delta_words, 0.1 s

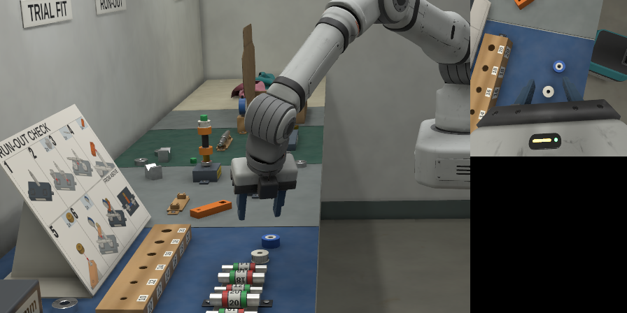R 23 423 1316, -10 86 49, 98 1 19, 57. Camera 514, -1 23 97, 100 5 0

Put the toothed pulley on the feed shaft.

R left 1 down 15 near 22 ccw 1
